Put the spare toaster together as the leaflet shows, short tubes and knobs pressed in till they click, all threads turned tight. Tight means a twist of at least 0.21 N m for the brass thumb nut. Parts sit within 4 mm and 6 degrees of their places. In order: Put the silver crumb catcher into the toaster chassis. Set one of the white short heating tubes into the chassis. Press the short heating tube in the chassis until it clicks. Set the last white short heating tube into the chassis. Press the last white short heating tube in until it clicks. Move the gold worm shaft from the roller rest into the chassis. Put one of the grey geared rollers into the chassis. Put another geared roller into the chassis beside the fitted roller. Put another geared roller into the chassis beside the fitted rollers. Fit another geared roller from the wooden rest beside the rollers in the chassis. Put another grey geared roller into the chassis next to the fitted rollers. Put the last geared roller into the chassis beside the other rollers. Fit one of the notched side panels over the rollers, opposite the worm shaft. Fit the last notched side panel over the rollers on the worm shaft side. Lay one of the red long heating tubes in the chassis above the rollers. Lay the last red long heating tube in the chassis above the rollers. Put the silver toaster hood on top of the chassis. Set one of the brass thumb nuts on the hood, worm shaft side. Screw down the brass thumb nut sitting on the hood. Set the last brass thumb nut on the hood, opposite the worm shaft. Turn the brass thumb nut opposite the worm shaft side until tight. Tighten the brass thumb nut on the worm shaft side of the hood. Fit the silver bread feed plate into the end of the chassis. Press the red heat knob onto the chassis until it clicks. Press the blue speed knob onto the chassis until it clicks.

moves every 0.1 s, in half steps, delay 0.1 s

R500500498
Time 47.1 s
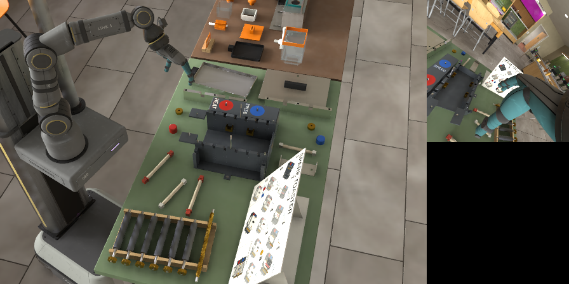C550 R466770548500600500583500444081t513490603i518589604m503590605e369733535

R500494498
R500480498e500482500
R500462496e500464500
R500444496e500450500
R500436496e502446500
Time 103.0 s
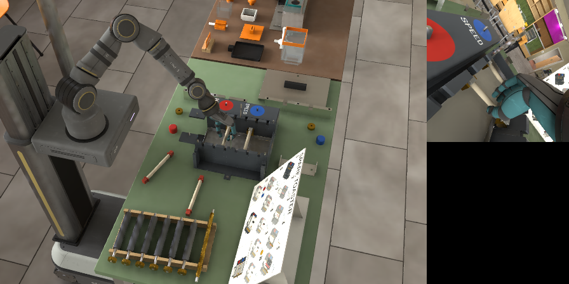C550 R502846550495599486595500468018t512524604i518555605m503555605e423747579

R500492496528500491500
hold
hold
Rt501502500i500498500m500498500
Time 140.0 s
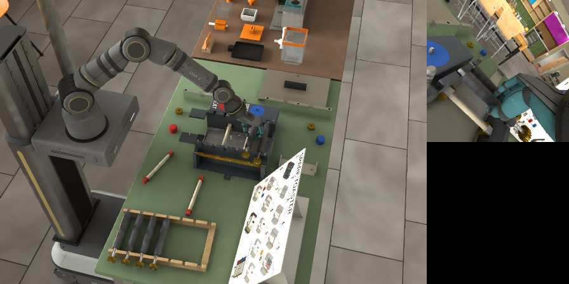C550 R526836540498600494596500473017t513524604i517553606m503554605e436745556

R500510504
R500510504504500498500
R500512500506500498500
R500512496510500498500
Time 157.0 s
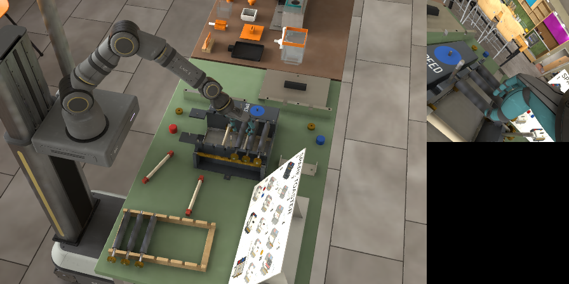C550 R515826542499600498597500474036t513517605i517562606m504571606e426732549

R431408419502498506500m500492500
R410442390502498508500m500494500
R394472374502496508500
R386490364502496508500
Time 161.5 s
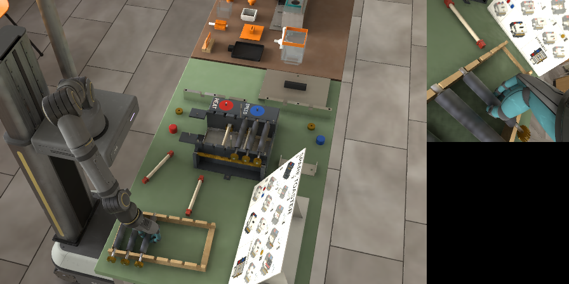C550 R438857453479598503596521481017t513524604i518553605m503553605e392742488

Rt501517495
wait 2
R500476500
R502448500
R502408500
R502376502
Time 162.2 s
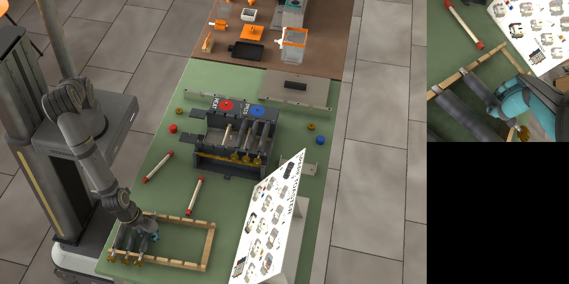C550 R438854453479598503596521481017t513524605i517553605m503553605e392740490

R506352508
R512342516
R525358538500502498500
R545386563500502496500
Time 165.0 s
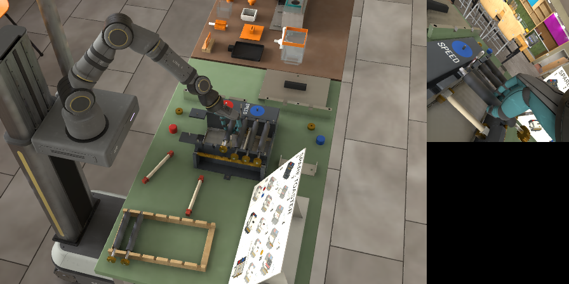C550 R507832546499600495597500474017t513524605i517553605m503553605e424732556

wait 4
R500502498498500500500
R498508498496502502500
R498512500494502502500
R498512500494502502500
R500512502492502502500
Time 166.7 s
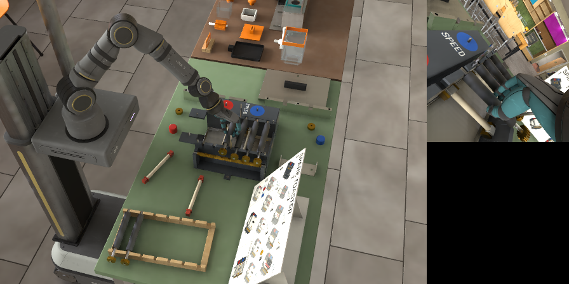C550 R507838547497599490596500473017t513524605i517553605m503553605e426737563

R498510494512500496500
R498508494512500496500
R500506496508500498500
R500504496
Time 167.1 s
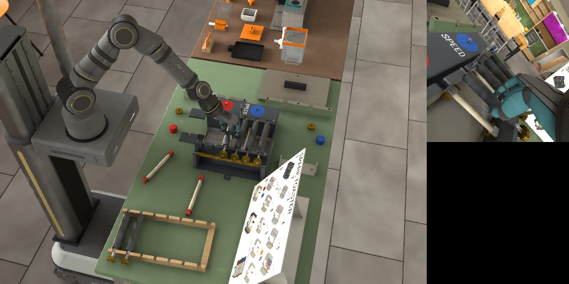C550 R507839546499600495596499473016t513524605i517552605m503553605e426737562

hold
hold
R500500498500500500500
hold
hold
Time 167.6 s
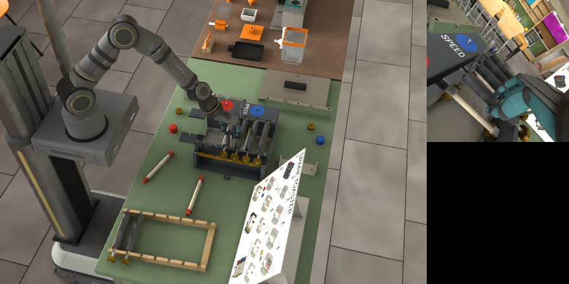C550 R507839546500600496596499473016t513524605i517552605m503553605e427737561

hold
R500498498
hold
Rt503517495
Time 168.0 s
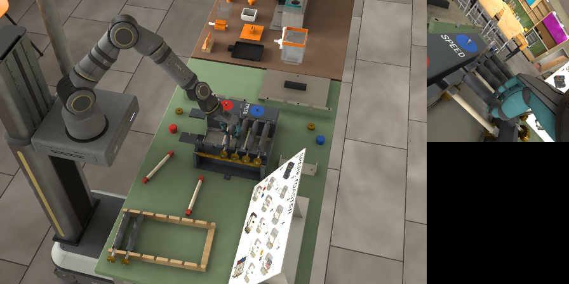C550 R507839546500600496596499473016t513524605i517552605m503553605e426737561

R500500498
hold
Rt501510497i500494498m500497499
Rt500501500i500499500m500499500
Rt500499500i500501500m500501500
Rt500499500i500502500m500502500
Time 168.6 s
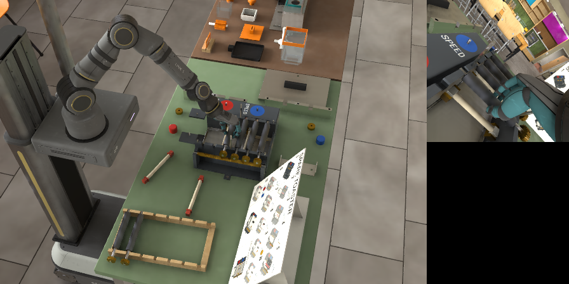C550 R507839546500600496596499473017t513523605i517553606m503553606e426737561

Rt500498500i500502500m500503500
Rt500498500i500502500m500504500
Rt500495500i500505500m500508500
Rt500497500m500509500
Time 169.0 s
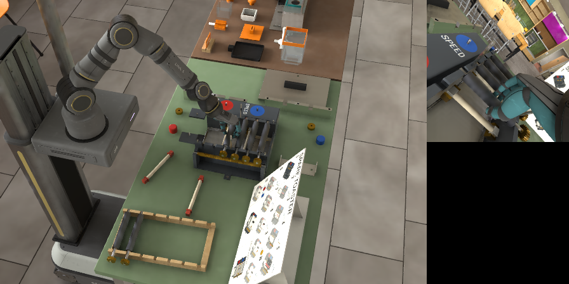C550 R506839546500600496596499473021t513521605i517555606m503554605e426737561

Rt500499500m500510500
Rm500510501
Rm500510502
Rm500511502
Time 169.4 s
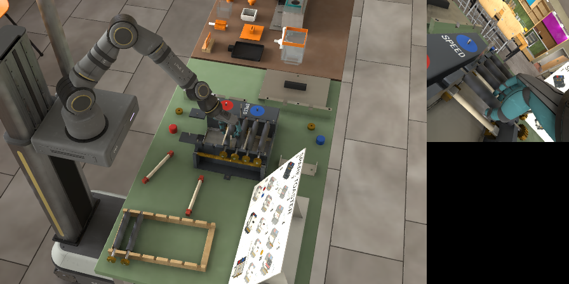C550 R506839546500600496596499473027t513518605i517560606m503556604e426736562

R504492496t500499500i500502500m500513502
R504472496m500514502
R500440492502500502500m500513502
R494400488m500507501
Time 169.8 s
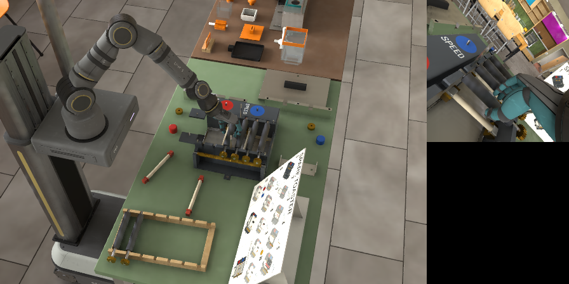C550 R506838546500600496596499473032t512518605i517561606m503564605e426736561

R479378472502498504500m500498500
R455382447502498508500m500493500
R432408417504498510500m500492500
R408444388504496514500
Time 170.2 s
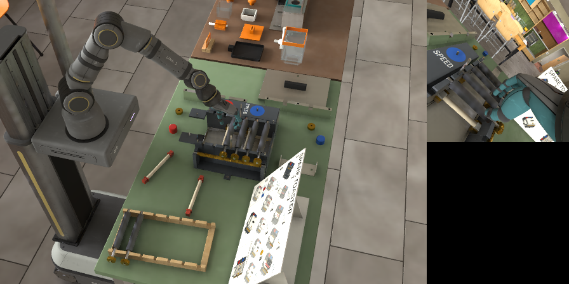C550 R504821543498600497596501473034t512517605i517562606m503567606e417725549

R392472372506496516500
R386490364506496516500
R383496360506496516500
R383500358506496516500
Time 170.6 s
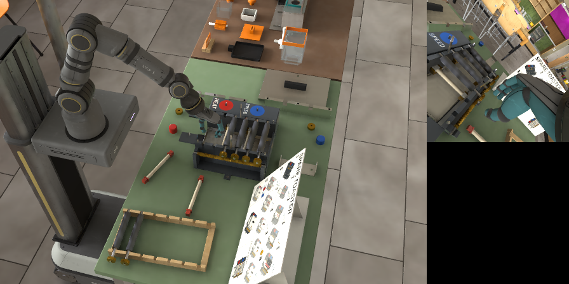C550 R487814524490600500596509475032t512517605i517562606m503562606e403719537

R383500358506496516500
R383500358506496516500
R383500360506496516500
R383500360504496516500
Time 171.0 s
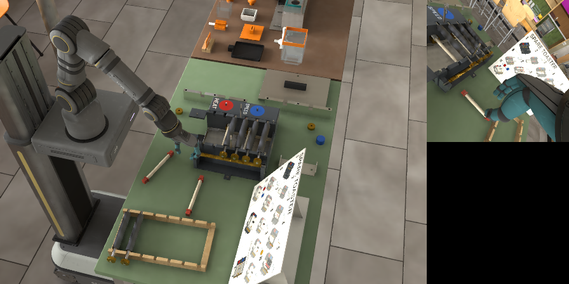C550 R468814501482598503596519477032t512517605i517562606m503562606e395717533

R385500360504496516500
R383500360504494518500
R384508362504496518500
R388520366504496516500
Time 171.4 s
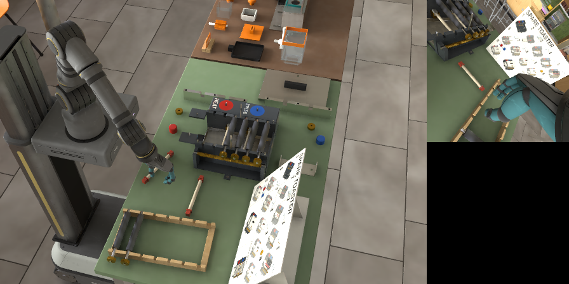C550 R448814478473596505594527480032t512517605i517562606m503562606e394718527

R402548382504496514500
R424586409504498512500
R449620439502498508500
R473644467
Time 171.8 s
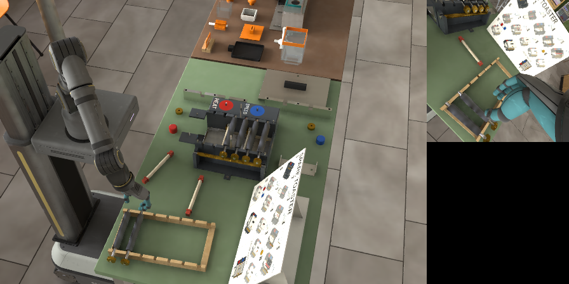C550 R431820458465593507592536483032t512517605i517562606m503562606e397722515

R488642486
R498618498
R500582500
R502544502
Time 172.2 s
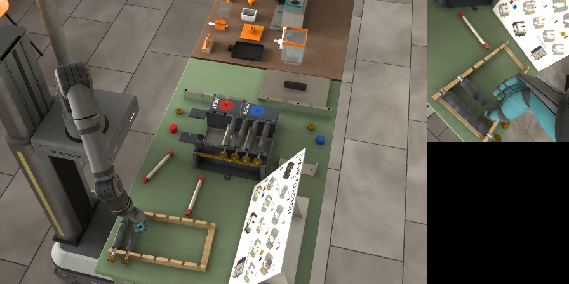C550 R428842454463593507591537483032t512517605i517562606m503562606e401732501

hold
R502506502
hold
R500500500
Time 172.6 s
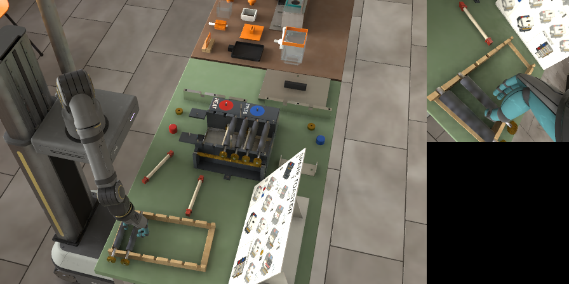C550 R428848454463593507591537483032t512517605i517562606m503562606e401734498

R500500500
R498514500
R496532502500502502500
R496544502
R498546502
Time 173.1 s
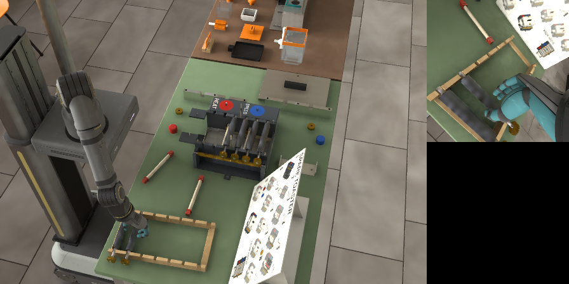C550 R427850454463593507591537483032t512517605i517562606m503562606e401735497

R500534500
hold
hold
Rt500503500i500496500m500496500
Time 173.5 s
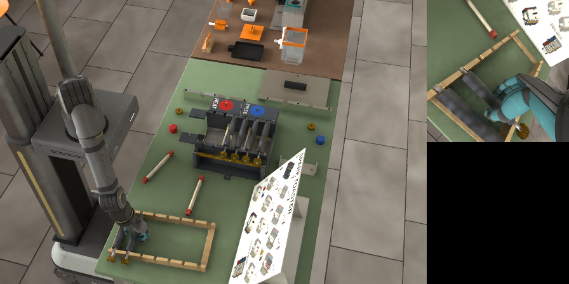C550 R427856454463592507591538482032t512517605i517562606m503562606e402739494

Rt500505500i500494500m500494500
Rt500505500i500493500m500494500
Rt500506500i500493500m500493500
Rt500505499i500493499m500493499
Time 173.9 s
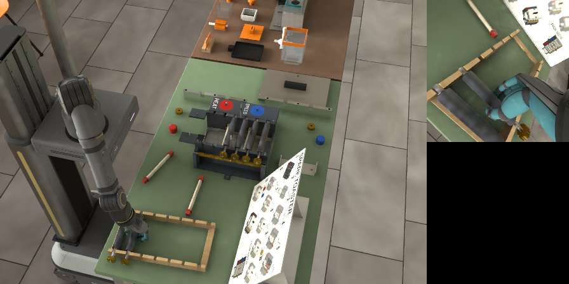C550 R427857455463593507591538482023t513521605i517557606m503557606e402739494

Rt500505499i500499499m500496499
Rt501506498i500495498
Rt501512497i500492498m500496498
Rt502517495i500488496m500494497
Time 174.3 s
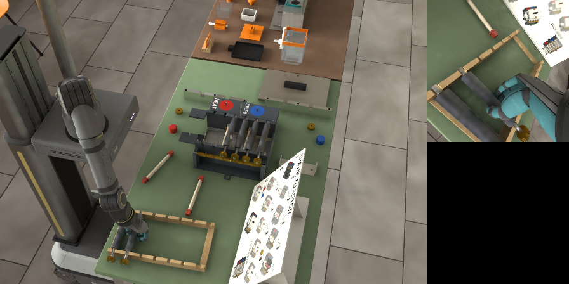C550 R427857455463593507591538482018t513523604i518554605m503554606e402739494

hold
Ri499488496m500493497
hold
hold
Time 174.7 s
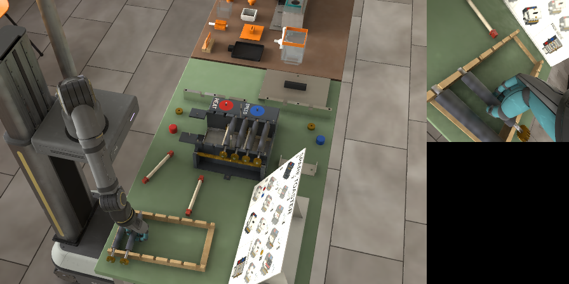C550 R427857455463593507591538482017t513524605i518553605m503553605e402739494

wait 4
R500478502
R502452502
R502412504
R506382508t501517494m501495498
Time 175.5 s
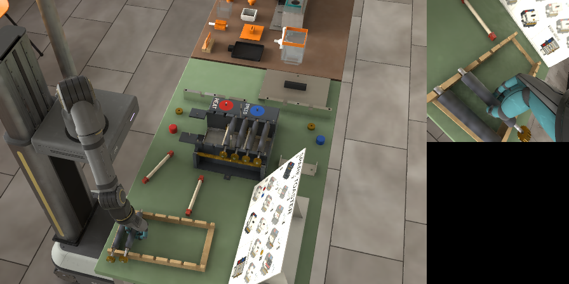C550 R427850455463593507591538482017t513524605i518553605m503553605e401735498

R518372524498500498500
R535382547498500494500
R557410577498502490500
R576442603498502488500
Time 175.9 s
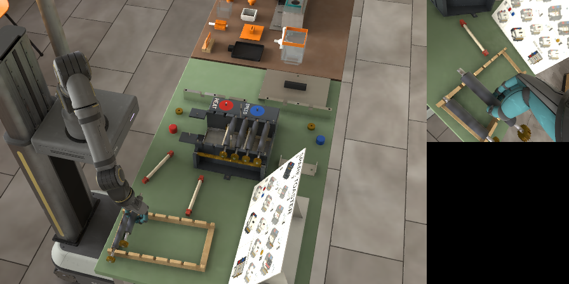C550 R431833459465593506592536482016t513524604i518553605m504553605e399727508

R590468624496502486500
R596486634496502486500
R600494638494502486500
R600498638494502484500
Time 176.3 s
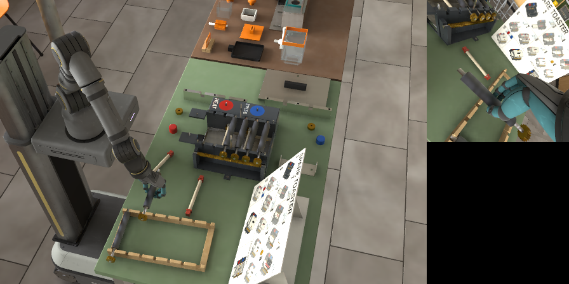C550 R445827479472596504594528480016t513524604i518553605m504553605e398720521

R601500640494502484500
R599500640496502484500
R600498638496502484500
R598498636496502484500
